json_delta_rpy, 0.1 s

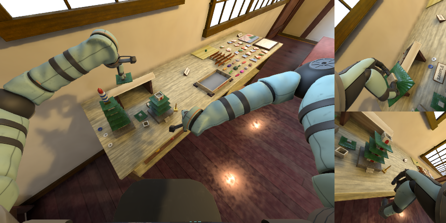R 420 -80 125, -1 0 -100, 100 0 -1, 28, tips 13 11 91, 13 67 92, 5 37 62. L 593 211 265, 0 0 -100, -95 -31 0, 10, tips 14 -23 91, 15 -54 92, 5 -37 53. Base. Head 0 46. Camera 142 1 596, 60 0 -80, 0 -100 0

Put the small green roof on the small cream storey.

{"right": {"position": {"x": 0.0, "y": -0.3, "z": 0.0}}, "left": {"position": {"x": -2.5, "y": -23.2, "z": -1.9}, "rotation": {"roll": -0.1, "pitch": 0.1, "yaw": 3.3}, "grip": 0.00}}
